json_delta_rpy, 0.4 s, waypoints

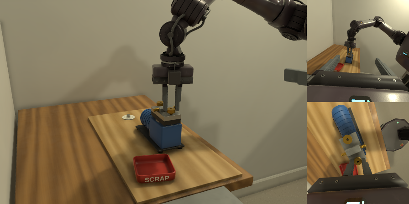R 572 -208 152, 0 0 -100, -94 35 0, 24. L 512 174 334, -3 -99 -10, -100 2 7, 110. Base. Camera 963 470 434, -42 -85 -33, -90 44 1

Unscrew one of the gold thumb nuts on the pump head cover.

{"right": {"position": {"x": -0.2, "y": 0.1, "z": 0.4}, "rotation": {"roll": 0.0, "pitch": 0.1, "yaw": 55.0}, "grip": 0.15}, "left": {"position": {"x": 0.7, "y": 0.0, "z": 0.1}, "rotation": {"roll": 0.1, "pitch": 0.0, "yaw": 0.0}}, "base": {"forward": 0.1, "left": -0.1, "turn_left": 0.0}}
